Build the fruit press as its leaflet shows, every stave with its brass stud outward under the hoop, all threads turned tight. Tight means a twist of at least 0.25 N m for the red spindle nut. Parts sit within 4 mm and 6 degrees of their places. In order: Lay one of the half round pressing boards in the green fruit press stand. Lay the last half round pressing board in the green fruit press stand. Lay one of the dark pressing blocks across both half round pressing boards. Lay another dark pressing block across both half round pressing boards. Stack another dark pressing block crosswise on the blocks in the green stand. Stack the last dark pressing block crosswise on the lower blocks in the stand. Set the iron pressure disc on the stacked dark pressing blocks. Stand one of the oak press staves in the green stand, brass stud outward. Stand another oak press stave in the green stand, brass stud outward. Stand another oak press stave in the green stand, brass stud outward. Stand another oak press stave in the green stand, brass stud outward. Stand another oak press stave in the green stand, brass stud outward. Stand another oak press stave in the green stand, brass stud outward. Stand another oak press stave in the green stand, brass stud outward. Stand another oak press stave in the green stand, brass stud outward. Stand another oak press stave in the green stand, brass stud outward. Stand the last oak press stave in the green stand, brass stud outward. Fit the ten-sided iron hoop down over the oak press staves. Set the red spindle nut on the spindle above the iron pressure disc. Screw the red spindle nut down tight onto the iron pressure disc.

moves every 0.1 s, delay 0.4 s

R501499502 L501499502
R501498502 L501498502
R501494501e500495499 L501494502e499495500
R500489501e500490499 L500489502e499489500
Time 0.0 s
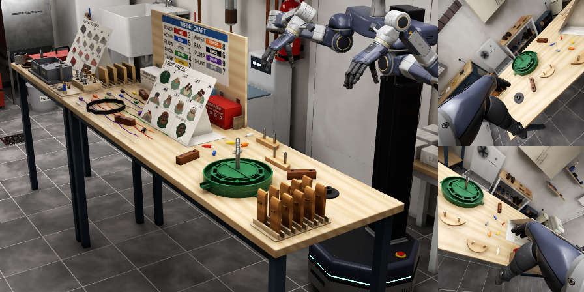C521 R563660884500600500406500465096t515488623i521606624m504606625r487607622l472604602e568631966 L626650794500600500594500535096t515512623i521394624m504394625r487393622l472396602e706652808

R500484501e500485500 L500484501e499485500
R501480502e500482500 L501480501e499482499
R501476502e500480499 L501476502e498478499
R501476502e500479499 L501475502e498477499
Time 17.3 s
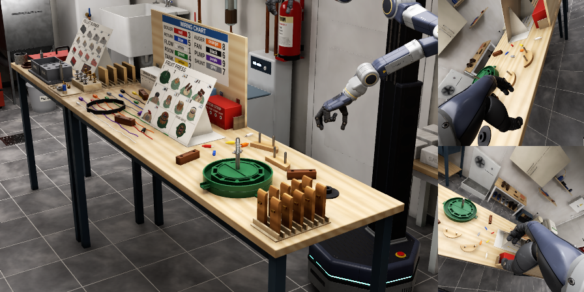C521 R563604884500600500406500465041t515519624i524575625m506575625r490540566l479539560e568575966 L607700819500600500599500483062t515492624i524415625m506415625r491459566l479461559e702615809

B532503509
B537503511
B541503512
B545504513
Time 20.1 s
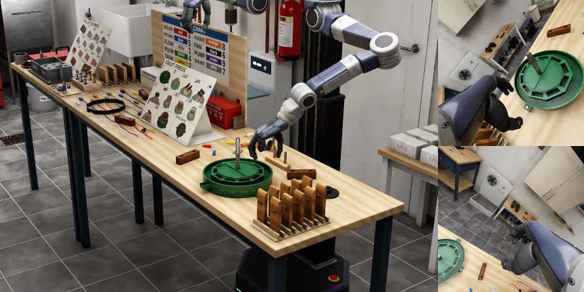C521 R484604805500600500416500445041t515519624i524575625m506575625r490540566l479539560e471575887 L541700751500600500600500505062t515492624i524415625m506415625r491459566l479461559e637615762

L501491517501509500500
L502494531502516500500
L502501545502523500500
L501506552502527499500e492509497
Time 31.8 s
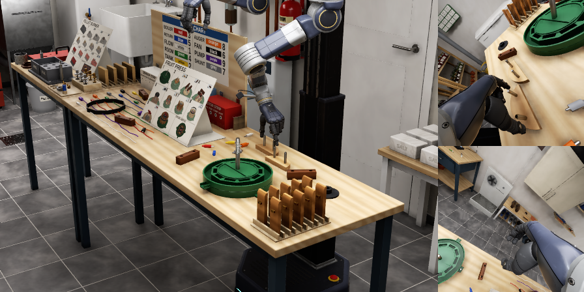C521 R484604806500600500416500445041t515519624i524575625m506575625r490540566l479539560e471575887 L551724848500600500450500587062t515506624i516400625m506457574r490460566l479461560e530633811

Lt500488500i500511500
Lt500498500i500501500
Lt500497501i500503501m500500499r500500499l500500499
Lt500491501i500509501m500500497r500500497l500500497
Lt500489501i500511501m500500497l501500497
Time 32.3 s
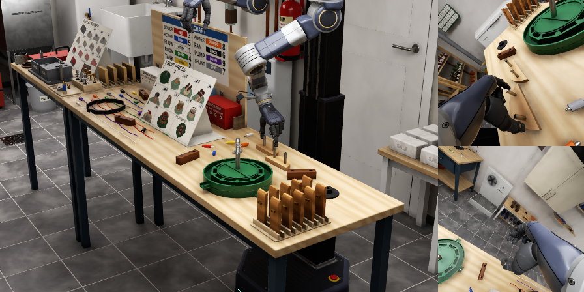C521 R484604806500600500416500445041t515519624i524575625m506575625r490540566l479539560e471575887 L551724848500600500450500587054t515500625i516407626m506457574r490460566l479461560e531634811

Lt500488500i500511500m500500497r500500497
Lm500500497r500500497l501499497
Li501511500m500500497
Lm500500497r500500497l500500498
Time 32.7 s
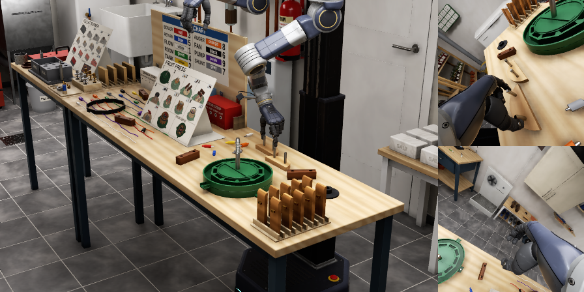C521 R484604806500600500416500445041t515519624i524575625m506575625r490540566l479539560e471575887 L551724848500600500450500587048t515496625i515410626m506457572r490460564l479461558e531634811

Lm500500497r500500497l500500498
hold
L501498500m500500497r500499498l500499498
L501491500
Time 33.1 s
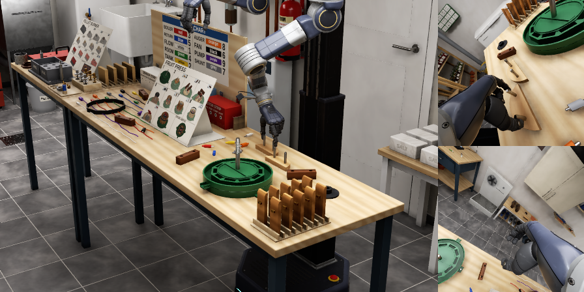C521 R484604806500600500416500445041t515519624i524575625m506575625r490540566l479539560e471575887 L551724848500600500450500587047t515496625i515410626m506457568r490460561l479460554e531634811

L501481500500499500500e495488494
L497468497500495500500t501489500m500499498r499499499l500499499e494481485
L492458493500489500500e496477475
L486459487500480500500e501478464
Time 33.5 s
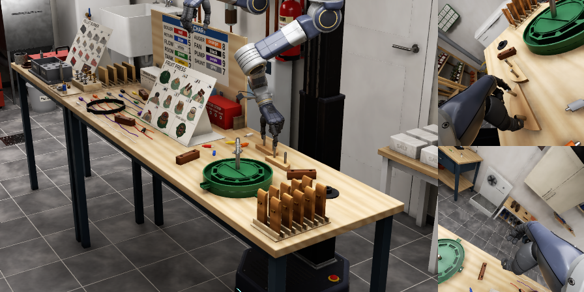C521 R484604806500600500416500445041t515519624i524575625m506575625r490540566l479539560e471575887 L551724848500600500450500587047t515496625i515410626m506457565r491459558l479460552e531634811

L481466482500473500500m500499500r500499499l500499500e507481458
L478474480500470500500e512486459
L477479480500469500500e515489463
L477481481500469500500e517491466
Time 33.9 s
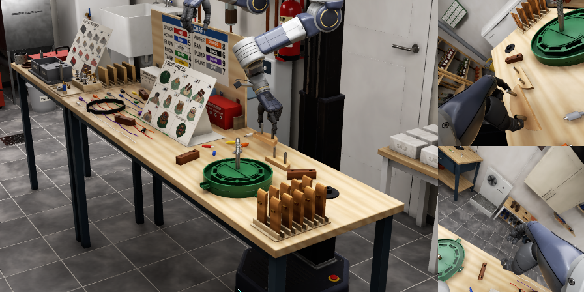C521 R484604806500600500416500445041t515519624i524575625m506575625r490540566l479539560e471575887 L549709846500600500440500580048t515496625i515410626m506456563r490458557l478459551e529626805

L477482481500469500500e517492470
L478483480500469500500e518492472
L479482479500469500500e519493474
L481482479500470500500e520494476
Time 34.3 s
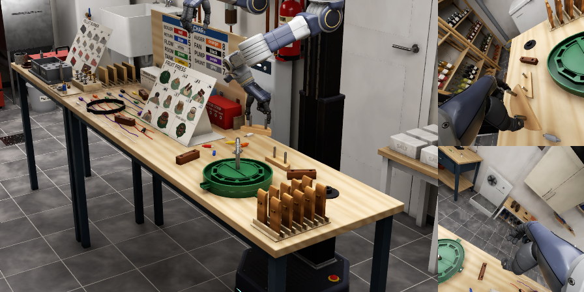C521 R484604806500600500416500445041t515519624i524575625m506575625r490540566l479539560e471575887 L538697837500600500410500544048t515496625i515410626m506455563r490457556l478458551e533619787

L482482478500470500500e520494478
L483482477500469500500e521494479
L485482477500469500500e523493479
L486482476500470500500
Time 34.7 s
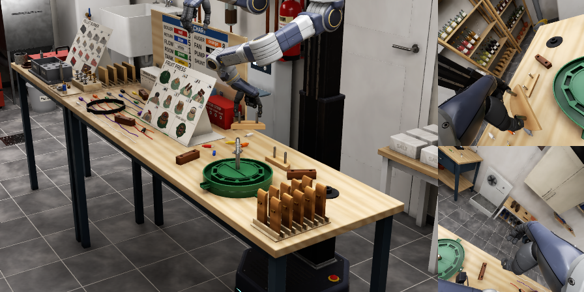C521 R484604806500600500416500446041t515519624i524575625m506575625r490540566l479539560e471575887 L528689828500600500400500498048t515496625i515410626m506455563r490457556l478458551e541616774

L488482476500470500500
L490482475500469500500e526495483
L491482473500469500500e527493484
L492482472499470500500e529493485
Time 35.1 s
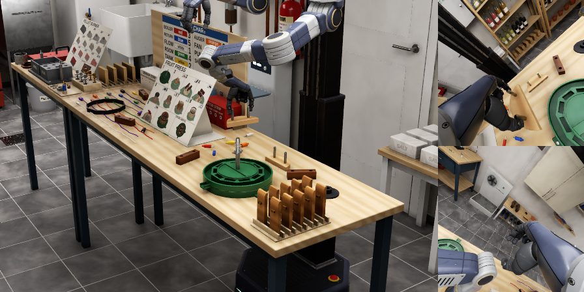C521 R484604806500600500416500445041t515519624i524575625m506575625r490540566l479539560e471575887 L520682817500600500412500452048t515496625i515410626m506455563r490457556l478458551e551613764

L494482472499470500500e529494487
L495482472500470500500e531494488
L496483471500469500500e531495490
L497484471500469500500e531495492
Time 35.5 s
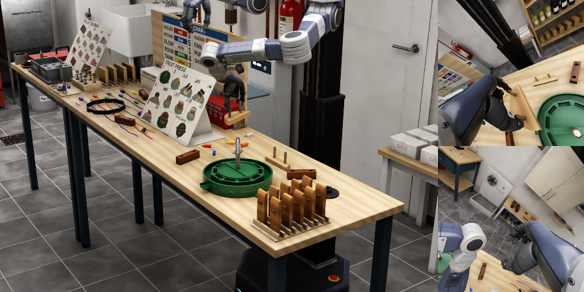C521 R484604806500600500416500445041t515519624i524575625m506575625r490540566l479539560e471575887 L515674805500600501444501417048t515496625i515410626m506455563r490457556l478458551e564610756

L498486471500470500500e532493493
L498492471500470500500e530495495
L498499471500470500500e528499497
L497512471499471500500
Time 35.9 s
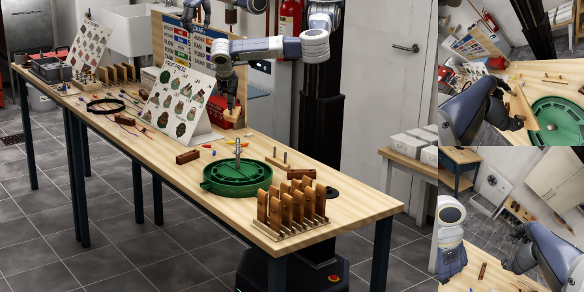C521 R484604805500600500416500445041t515519624i524575625m506575625r490540566l479539560e471575887 L513666792501600501489501401048t515496625i515410626m506455563r490457556l478458551e578608751

L497527475499474500500
L498540485500483500500e511522504
L500550494500492500500e501527506
L500554500e495528507
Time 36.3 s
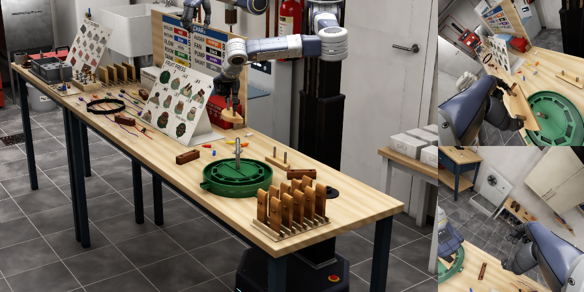C521 R484604805500600500416500446041t515519624i524575625m506575625r490540566l479539560e471575887 L512665778500600501535501406048t515496625i515410626m506455563r490457556l478458551e592606748

L500553502499500501500e492528508
L500549502e493527509
L501544502e491524509
L501533502e492517507
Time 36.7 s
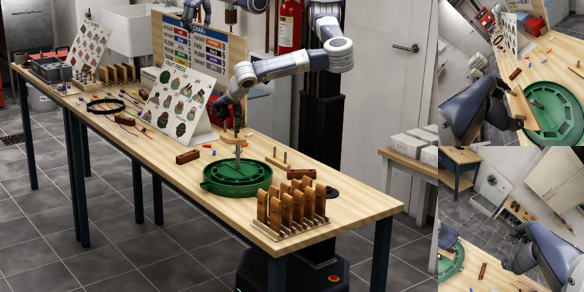C521 R484604805500600500416500445041t515519624i524575625m506575625r490540566l479539560e471575887 L511684771501600502555501416048t515496625i515410626m506455563r490457556l478458551e597615750

L501520502
L501509502
hold
hold
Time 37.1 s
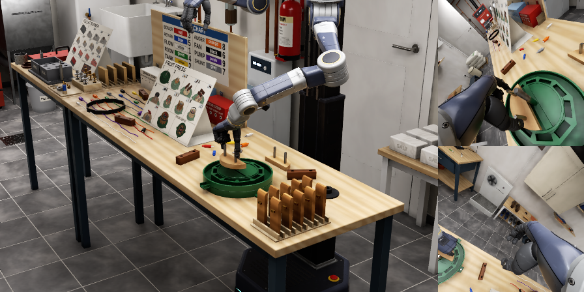C521 R484604805500600500416500446041t515519624i524575625m506575625r490540566l479539560e471575887 L511705772500600502554501416048t515496625i515410626m506455563r490457556l478458551e594627754

hold
hold
hold
L500498502
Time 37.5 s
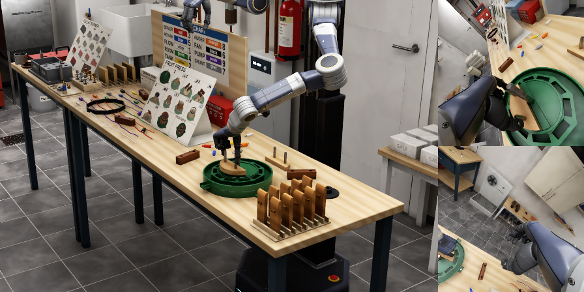C521 R484604805500600500416500445041t515519624i524575625m506575625r490540566l479539560e471575887 L511709772500600501554501416048t515496625i515410626m506455563r490457556l478458551e593630755

hold
L500498502
hold
hold
L500500501
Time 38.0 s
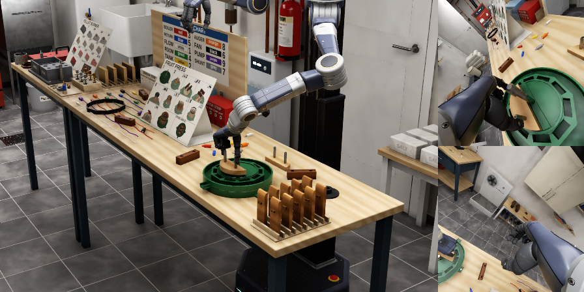C521 R484604805500600500416500445041t515519624i524575625m506575625r490540566l479539560e471575887 L511709772500600501554501416048t515496625i515410626m506455563r490457556l478458551e593630755

L501501501499500500500
L501502501
L501502500
L501502501
L501502502
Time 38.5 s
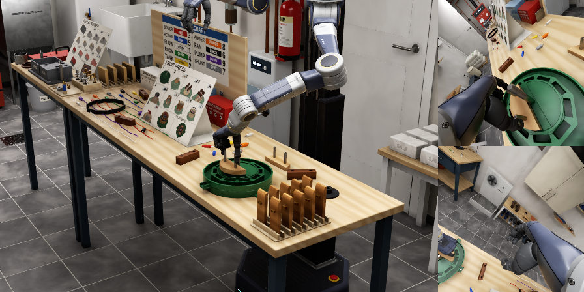C521 R484604805500600500416500445041t515519624i524575625m506575625r490540566l479539560e471575887 L510709772500600501554501416048t515496625i515410626m506455563r490457556l478458551e593630755

L500502502
L500502501
hold
hold
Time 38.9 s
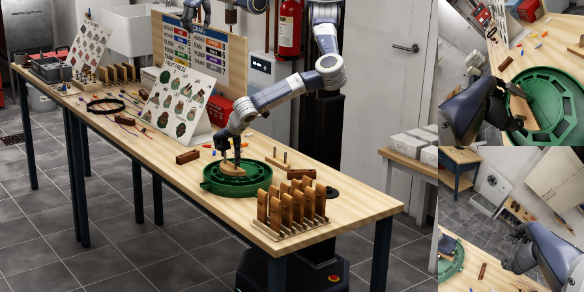C521 R484604805500600500416500445041t515519624i524575625m506575625r490540566l479539560e471575887 L511710772500600500554500416048t515496625i515410626m506455563r490457556l478458551e593630755

L502496502
L502492502
hold
L500497501
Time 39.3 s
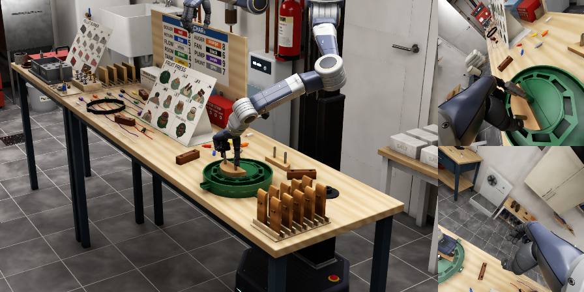C521 R484604805500600500416500446041t515519624i524575625m506575625r490540566l479539560e471575887 L510711771500600500554500416048t515496625i515410626m506455563r490457556l478458551e592631755

hold
hold
L500500502499500501500
L500501502
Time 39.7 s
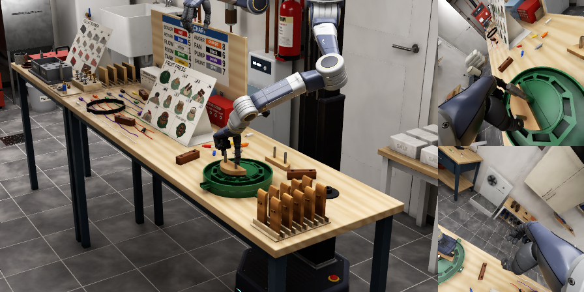C521 R484604805500600500416500445041t515519624i524575625m506575625r490540566l479539560e471575887 L511709772500600500554500416048t515496625i515410626m506455563r490457556l478458551e593630755

L500502502
L500503501
L500503501
L501502502
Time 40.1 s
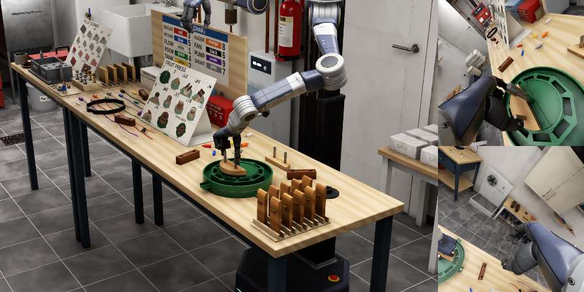C521 R484604805500600500416500445041t515519624i524575625m506575625r490540566l479539560e471575887 L511710772499600500554500416048t515496625i515410626m506455563r490457556l478458551e593630755

hold
hold
L500499501
hold
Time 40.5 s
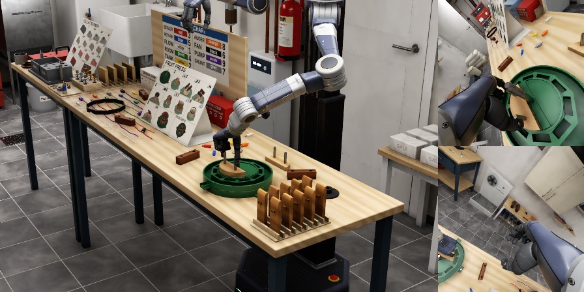C521 R484604805500600500416500445041t515519624i524575625m506575625r490540566l479539560e471575887 L510711772499600500554500416048t515496625i515410626m506455563r490457556l478458551e593631756

Lt501492500i500508500
Lt500497500i500503500
Lt500501500i500499500
Lt500502500i500498500
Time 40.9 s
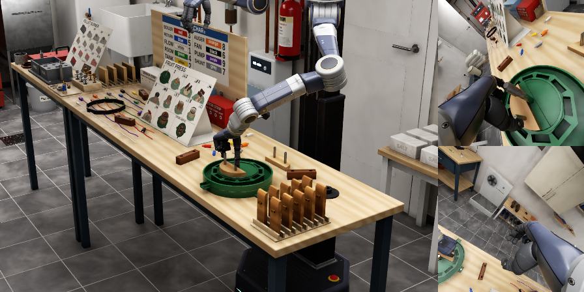C521 R484604805500600500416500446041t515519624i524575625m506575625r490540566l479539560e471575887 L510711772499600500554500416048t515496625i515410626m506455563r490457556l478458551e593631756

Lt500503500i500497500
Lt500504500i500496500
Lt500504500i500496500m500501503r500501502l500501502
Lt500503500m500502507r500501504l500501503
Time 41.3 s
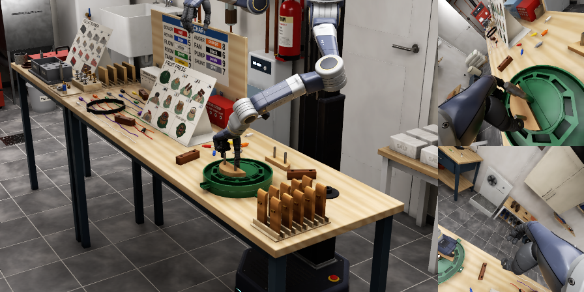C521 R484604805500600500416500445041t515519624i524575625m506575625r490540566l479539560e471575887 L510712772499600500554500416050t515497625i515409626m506455563r490457556l478458551e593631756

L501498501i500499500m500502508r500503505l501502505
L501492501t500501500i500499500m500500506r500501506l500501503
L501483501m500500504l501502503e501489495
L501471502m500500503r500499503l501501503e503483492
L501461503m500500502r500500502e505478491
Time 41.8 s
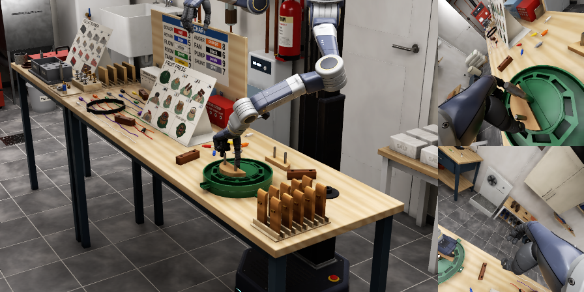C521 R484604805500600500416500445041t515519624i524575625m506575625r490540566l479539560e471575887 L510711772499600500554500416058t515502625i515404626m506456566r490458558l478459553e593631756

L502455506500495500500r500500502l500500502e511478492
L504456509500489500500e517476493
L507469515500481500500l500500501e522479495
L509484520500475500500e523481497
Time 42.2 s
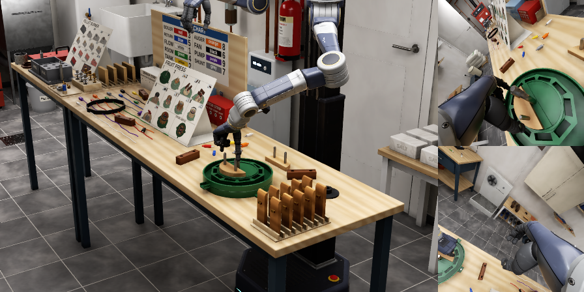C521 R484604805500600500416500445041t515519624i524575625m506575625r490540566l479539560e471575887 L511704772499600500554500416059t515503625i515403625m506457573r490459564l479461557e594627754

L510495523500473500500
L510502523500473500500
L510506522501474500500e510495501
L510507520501476500500e514514505
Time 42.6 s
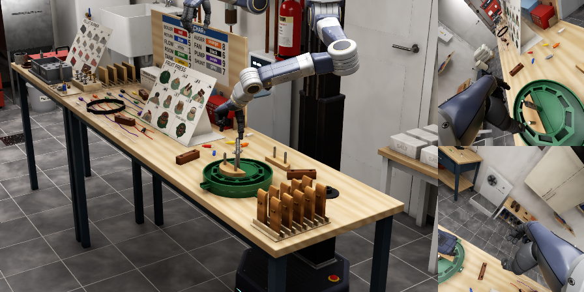C521 R484604805500600500416500445041t515519624i524575625m506575625r490540566l479539560e471575887 L512687775499600499568500426059t515503625i515403625m506457574r490459566l479461559e602616750

L514509519501476500500t500501500e521532512
L520511518500474500500e531549523
L527512512499476500500t500501500i500499500e539548531
L536514502499482500500e545529533
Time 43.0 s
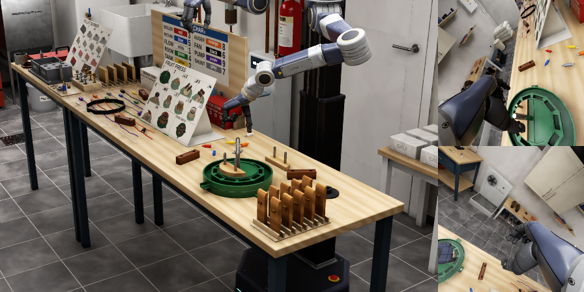C521 R484604805500600500416500445041t515519624i524575625m506575625r490540566l479539560e471575887 L517687784500600499591500459059t515503625i515403625m506457574r490459566l479461559e609609750

L541516496500489500500t500501500i500499500e546505528
L539515492500495500500e537487518
L532512490
L522508492
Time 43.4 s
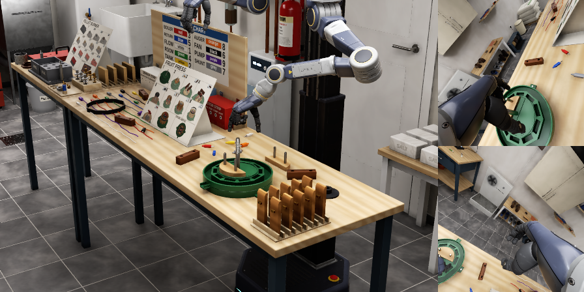C521 R484604805500600500416500445041t515519624i524575625m506575625r490540566l479539560e471575887 L525692791500600500600500495060t515505625i515402625m506457574r490459566l479461559e623627760

L513505496
hold
L502500501
hold
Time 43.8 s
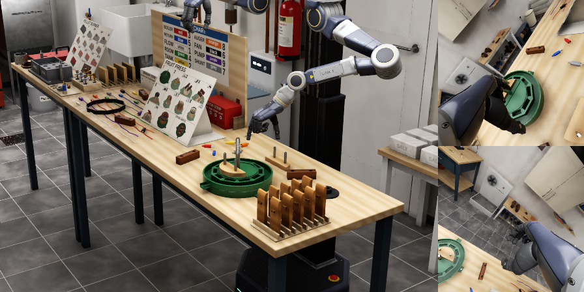C521 R485604806500600500416500445041t515519624i524575625m506575625r490540566l479539560e471575887 L542698788499600500600501505062t515506624i515401625m506457574r490459566l479461559e641625769

hold
B499498500
B495489500
B490477499
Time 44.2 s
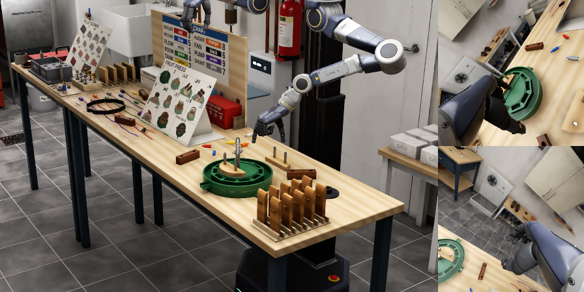C521 R484604805500600500416500446041t515519624i524575625m506575625r490540566l479539560e471575887 L545700786499600500600501505062t515506624i515401625m506457574r490459566l479461559e643622770

B485465499
B480456499
B477449498
B476445498
